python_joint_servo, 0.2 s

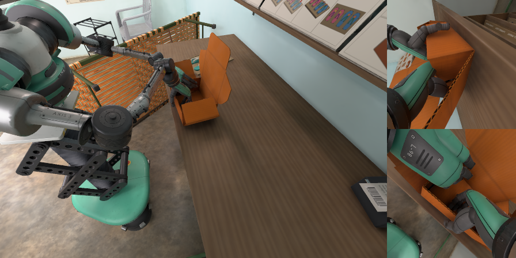R joints 74 16 -79 84 52 -80 53, 511 37 822, -30 -7 -95, 92 23 -31, 33, tips 15 21 124, 21 68 124, 4 71 124, -12 69 122, -28 71 109. L joints 39 49 -47 103 57 -27 -69, 597 138 842, 82 3 -58, -4 100 -1, 0, tips 16 -39 124, 21 -52 120, 6 -52 117, -12 -81 122, -27 -82 110. Torso joints 232. Base. Camera 476 -617 1369, 10 66 -75, 98 -20 -4
right.servo_j([1.300, 0.284, -1.373, 1.474, 0.915, -1.399, 0.916])
right.gripper.move(0.033)
right.move_thumb(0.015, 0.021, 0.124)
right.move_index(0.021, 0.068, 0.124)
right.move_middle(0.004, 0.071, 0.124)
right.move_ring(-0.012, 0.069, 0.122)
right.move_little(-0.028, 0.071, 0.109)
left.servo_j([0.678, 0.855, -0.823, 1.794, 0.991, -0.473, -1.197])
left.gripper.move(0.000)
left.move_thumb(0.016, -0.039, 0.124)
left.move_index(0.021, -0.052, 0.120)
left.move_middle(0.006, -0.052, 0.117)
left.move_ring(-0.012, -0.081, 0.122)
left.move_little(-0.027, -0.082, 0.110)
torso.move(0.232)
base.move(0.000, 0.000, 0.000)

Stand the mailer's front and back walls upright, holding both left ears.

right.servo_j([1.297, 0.279, -1.375, 1.458, 0.922, -1.397, 0.907])
right.gripper.move(0.037)
right.move_thumb(0.015, 0.023, 0.124)
right.move_index(0.021, 0.074, 0.125)
right.move_middle(0.004, 0.074, 0.125)
left.servo_j([0.671, 0.857, -0.828, 1.795, 0.991, -0.458, -1.207])
left.move_thumb(0.015, -0.060, 0.115)
left.move_index(0.020, -0.041, 0.114)
left.move_middle(0.005, -0.043, 0.109)
left.move_little(-0.027, -0.083, 0.110)
